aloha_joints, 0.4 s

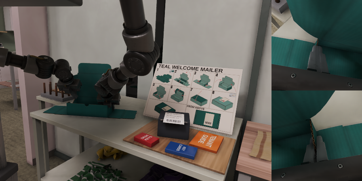R joints 33 13 -74 60 9 -43 65, 612 -113 22, 69 3 -72, 5 -100 1, 3. L joints 31 13 -64 74 3 -61 64, 599 95 74, 62 3 -79, 5 -100 1, 0. Torso joints 945. Base. Camera -385 -404 350, 96 16 -22, 17 -99 3
[0.539, 0.219, -1.117, 1.286, 0.058, -1.061, 1.124, 0.00, 0.568, 0.219, -1.290, 1.056, 0.162, -0.759, 1.143, 0.02, 0.945, 0.000, 0.000, 0.000]

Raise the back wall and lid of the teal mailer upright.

[0.539, 0.229, -1.067, 1.351, 0.015, -1.120, 1.112, 0.01, 0.567, 0.208, -1.302, 1.027, 0.180, -0.736, 1.141, 0.00, 0.944, 0.000, 0.000, 0.000]
